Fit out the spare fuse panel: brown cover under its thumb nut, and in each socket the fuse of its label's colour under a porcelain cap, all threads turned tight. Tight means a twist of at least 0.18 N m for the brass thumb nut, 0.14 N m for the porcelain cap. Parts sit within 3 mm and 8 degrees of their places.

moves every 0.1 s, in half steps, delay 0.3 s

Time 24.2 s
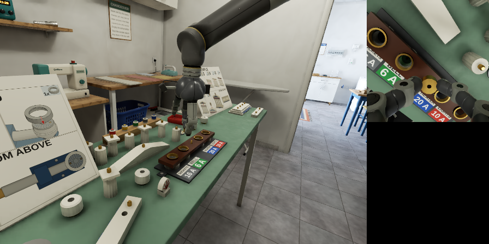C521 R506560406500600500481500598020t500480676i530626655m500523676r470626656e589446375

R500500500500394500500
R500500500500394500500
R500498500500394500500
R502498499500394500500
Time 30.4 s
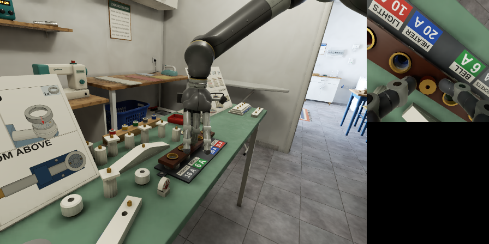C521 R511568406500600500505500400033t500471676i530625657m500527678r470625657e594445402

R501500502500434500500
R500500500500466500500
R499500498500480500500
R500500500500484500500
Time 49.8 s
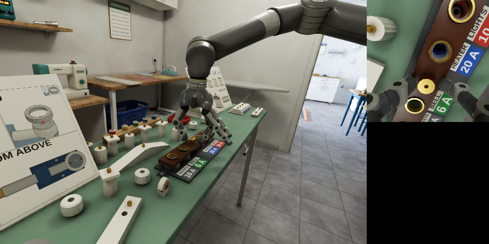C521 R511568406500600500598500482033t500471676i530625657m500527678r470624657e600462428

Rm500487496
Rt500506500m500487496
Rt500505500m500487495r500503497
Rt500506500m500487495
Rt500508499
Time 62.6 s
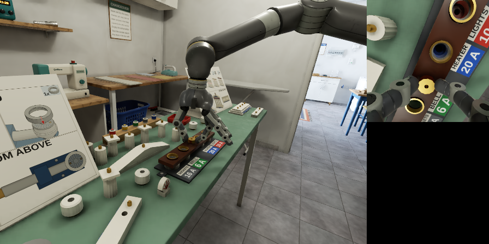C521 R511569406500600500598500482022t500474676i530626656m500520677r470626656e600462428

Rt500514496
Rt500515495
Rt500515494
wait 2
R503498498500542500500
R503498498500584500500e496482485
R502498499500598500500
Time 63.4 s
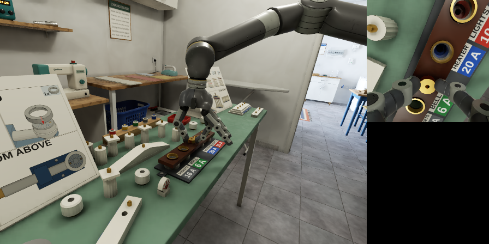C521 R511569406500600500598500482019t500477676i530626656m500520677r470626656e600462428

R502498499500598500500e493474475
R502498499500598500500
R502498499500598500500
R500498500500596500500
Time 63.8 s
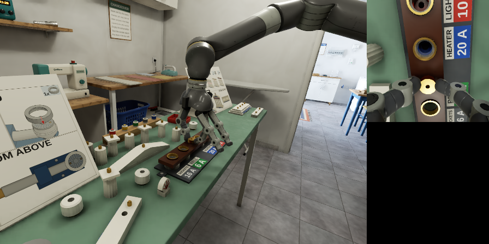C521 R511569406500600500578500437019t500478676i530626656m500520677r470626656e600460425

R500498500500596500500
R500498500500598500500
R498498501500596500500
R498498501500596500500
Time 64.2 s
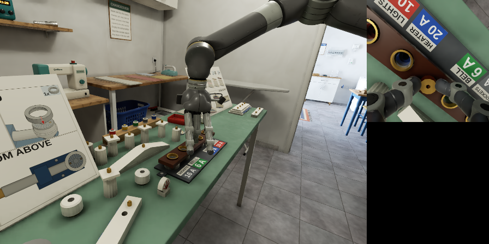C521 R511569406500600500505500400019t500478676i530626656m500521677r470626656e598456421

R498498501500596500500
R500498503500598500500
R500498503501600502500
R498498504501602502500e497490487
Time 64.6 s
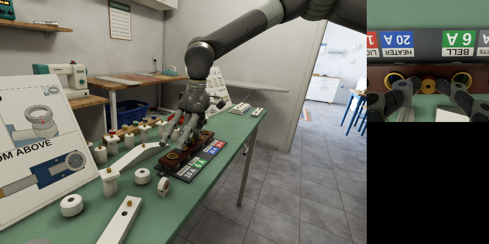C521 R511569406500600500435500424019t500478676i530626656m500521677r470626656e597453417

R498498504500602500500
R499498506500582500500
R501498504500540500500
R501498504500510500500
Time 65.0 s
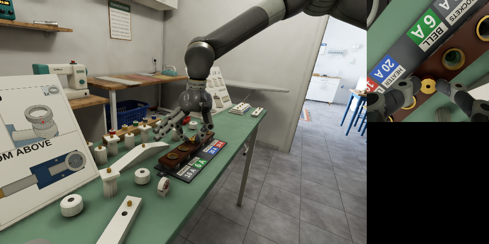C521 R511569405500600500400500491019t500478676i530626656m500521677r470626656e596451414

hold
hold
Rt500499500m500492497
R501496504t500499500m500499500
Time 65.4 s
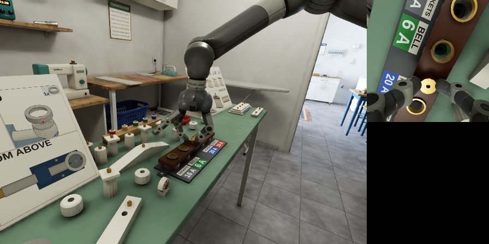C521 R511569405500600500402500519019t500478676i530626656m500521677r470626656e596450412

Rt500499500m500501500
Rt500499499m500503500
R502500503t500498500m500504500
R501500502500492500500t500497500m500504500
R500500500500456500500m500502500
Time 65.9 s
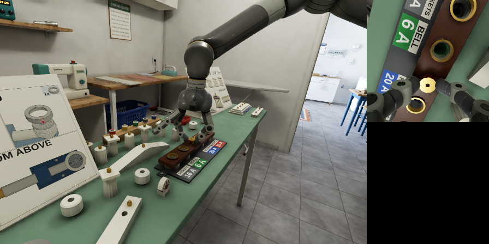C521 R510569406500600500402500519022t500476676i530626656m500521677r470626656e596450412

R502500499500418500500t500496500i500499501
R501502502500400500500m500501501r500499501
R500500500500398500500
R500500500500400500500
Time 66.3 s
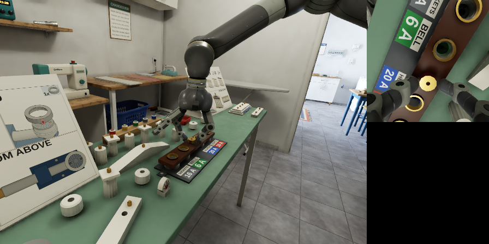C521 R511569406500600500400500504029t500474676i530626656m500526677r470626656e596450413

R502500499502402499500t500499500m500501500e505514519
R502500499500404500500
R501500502500404500500
R500500500501404502500
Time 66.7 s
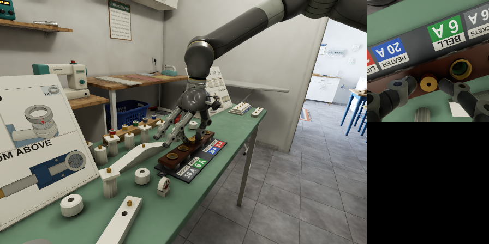C521 R511569406500600499425500434033t500471676i530625656m500527678r470625656e597452416

R500500500500402500500
R501500502500404500500
R500500500500404500500
R500500500500404500500e503514513
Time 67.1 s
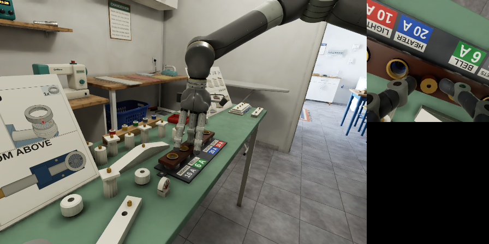C521 R511569406500600500490500400034t500470676i530625656m500527678r470625656e598455420

R500500500500404500500
R501500502501404502500
R502500499501402502500e505518519
R500500497500422500500e507532528
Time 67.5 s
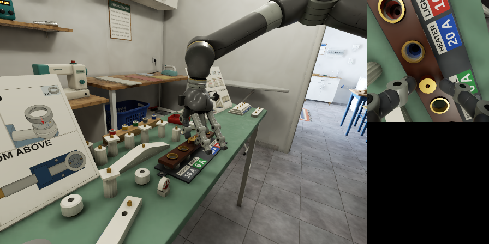C521 R511569406500600500561500421034t500470676i530625656m500528678r470625656e599457422

R498502501500462500500
R498500501
R502500499500500500500
hold
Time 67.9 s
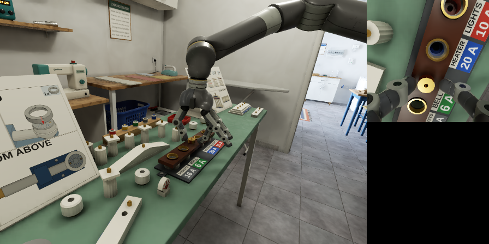C521 R511569406500600500596500473034t500470676i530625656m500528678r470625656e600461427

hold
hold
Rt500507500i500501499m500493501r500501499
Rm500487496
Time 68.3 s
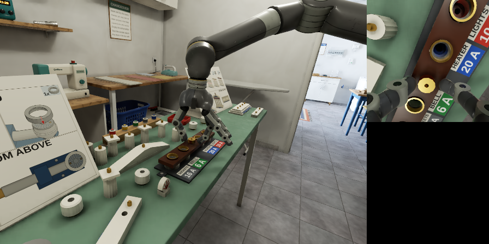C521 R511569406500600500598500482034t500470676i530625656m500528678r470625656e600462427

Rm500487496
Rm500487496
Rt500505499m500487495
Rt500508498
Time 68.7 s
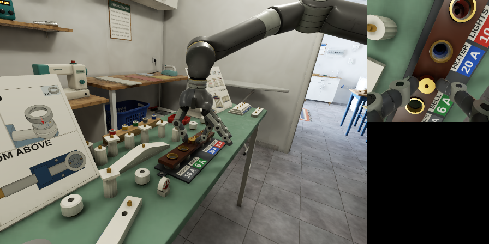C521 R511569406500600500598500482022t500475676i530626656m500520677r470626656e600462427

Rt500510498
Rt500512497
Rt500514496
Rt500515495
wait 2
R503498500500542500500
R503498500500584500500e498496497
R502500499499598498500e497486487
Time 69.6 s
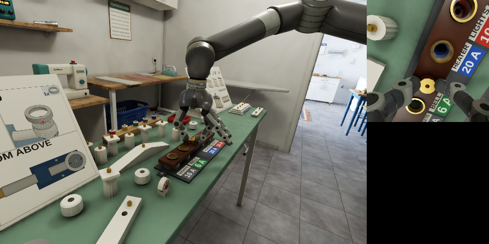C521 R511569406499600500598500482019t500477676i530626656m500520676r470626656e600462427

R500498500499598498500
R500498500500598500500
R501498502500598500500
R500498500500596500500
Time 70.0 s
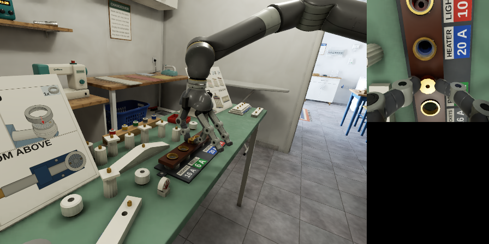C521 R511569406500600500572500430019t500478676i530626656m500520677r470626656e600460426

R500498500500596500500
R500498500500598500500
R498498501500598500500
R498498501500596500500e498494491
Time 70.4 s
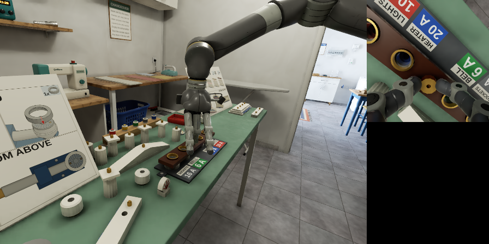C521 R511569406500600500505500400019t500479676i530626656m500521677r470626656e599457422

R500498503500596500500
R500498503500596500500
R500498503500596500500
R498498504501598502500
